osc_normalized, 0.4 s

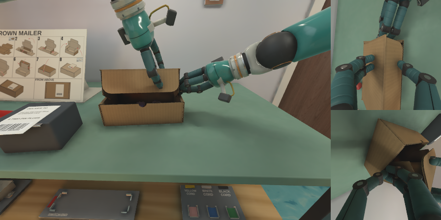R 583 -115 85, 50 71 -50, -46 70 54, 0, tips 0 -3 145, 12 8 145, -12 4 147. L 554 -35 138, 28 -35 -90, -95 4 -31, 51, tips 0 35 146, 12 -33 146, -12 -34 147. Base. Head -7 28. Camera 192 -11 222, 88 -10 -47, -12 -99 0

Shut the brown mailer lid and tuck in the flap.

[-0.004, -0.012, 0.069, 0.000, 0.000, 0.000, 0.99, 0.000, 0.000, 0.000, 0.000, 0.000, 0.000, 0.000, 0.000, 0.000, -0.022, 0.002, 0.133, 0.016, 0.240, -0.001, 0.25, 0.000, 0.000, 0.000, 0.000, 0.000, 0.000, 0.000, 0.000, 0.000, 0.001, 0.001, 0.001, 0.000, 0.000]
